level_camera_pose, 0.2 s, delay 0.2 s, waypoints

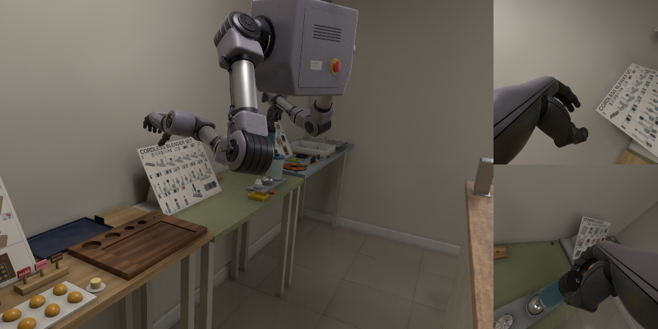R 141 294 1892, -1 100 0, -12 -1 99, 39, tips 14 20 124, 23 73 125, 5 74 125, -12 41 57, -27 38 53. L -289 249 1254, -42 74 52, 31 66 -69, 40, tips 15 -19 124, 23 -74 125, 5 -75 125, -13 -75 122, -34 -75 109. Base. Camera 1393, 1 26 97, 100 -6 0
R535573723499600500488499599039t500500500i500500500m500500500r500500500l500500500 L428562564458574552531566431040t500500500i500500500m500500500r500500500l500500500 B500500500

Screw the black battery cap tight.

R535575723500600500568500574024t505541484i498478494m500478492 L428562563458574552531565431040m500501500
